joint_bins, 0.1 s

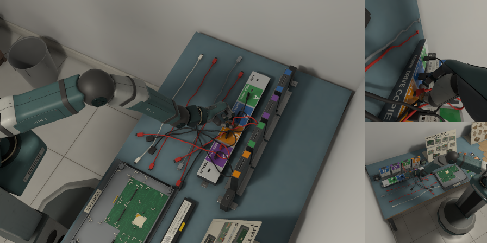R joints 52 75 76 -32 -47, 498 -578 59, -4 -66 -75, 95 -26 17, 0, tips 10 38 124, 21 58 127, 7 45 62. Torso joints 768. Base. Camera -152 -756 1431, 39 23 -89, 37 -93 -7

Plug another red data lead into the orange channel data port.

128 128 128 128 128 1 128 128 128 128 128 128 128 128 128 128 128 128 128
